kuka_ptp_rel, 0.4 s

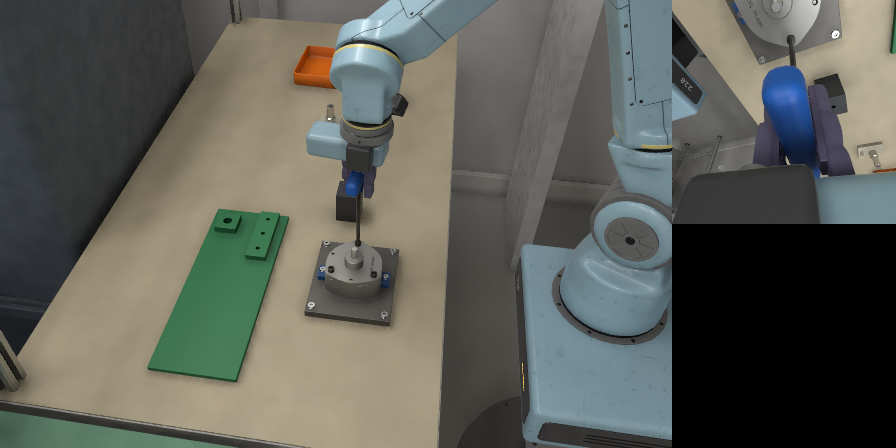R joints 28 13 34 122 -24 56 -86, 438 9 161, -1 1 -100, 99 -13 -1, 17. Torso joints 505. Camera 364 688 727, 12 -72 -68, -99 -17 0

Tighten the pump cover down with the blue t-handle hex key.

PTP_REL {A1 -2.46, A2 -4.49, A3 1.21, A4 0.15, A5 2.36, A6 3.71, A7 5.11}
GRIP(0.0)
